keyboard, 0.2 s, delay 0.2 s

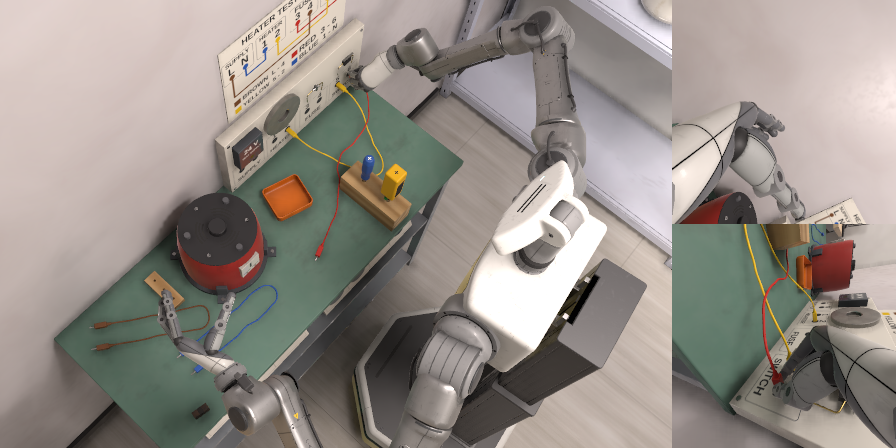R 149 1673 1187, -49 71 51, -62 12 -77, 0, tips 17 39 134, 17 61 135, 7 49 68, -11 47 60. L -188 1307 410, 0 -15 99, 100 -3 0, 104, tips 9 10 133, 25 -112 135, 7 -113 135, -11 -113 131. Base. Camera 1755, 5 92 40, 100 -6 0

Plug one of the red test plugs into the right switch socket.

R> a2 w1 thumb -1 1 -1
